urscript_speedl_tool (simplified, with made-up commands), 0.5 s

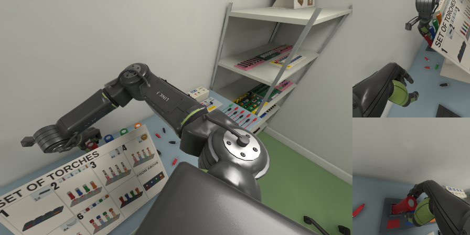R -373 494 325, 1 100 1, -11 -1 99, 33, tips 11 23 124, 24 72 125, 6 69 124, -10 43 56, -22 42 51. L -556 387 25, 0 100 0, -2 0 -100, 13, tips 15 -27 124, 15 -66 125, 7 -44 74, -10 -40 66, -21 -39 60. Base. Head -59 44. Camera 618, 0 70 72, 100 0 0

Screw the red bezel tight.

right: speedl(in_tool([-0.006, -0.009, -0.071, 0.00, 0.00, 0.00]), a=5)
right: rq_move(119)
right: set_thumb([0.004, -0.014, 0.002])
right: set_index([0.000, 0.010, 0.000])
right: set_middle([0.000, 0.018, 0.002])
right: set_ring([0.000, -0.006, 0.016])
right: set_little([0.002, -0.005, 0.015])
left: speedl(in_tool([0.000, 0.000, 0.000, 0.00, 0.00, 0.00]), a=5)
left: rq_move(222)
left: set_thumb([0.000, 0.000, 0.000])
left: set_index([0.000, 0.000, 0.000])
left: set_middle([0.000, 0.000, 0.000])
left: set_ring([0.000, 0.000, 0.000])
left: set_little([0.000, 0.000, 0.000])
set_base([0.000, 0.000, 0.000])
set_head([0.00, 0.00])
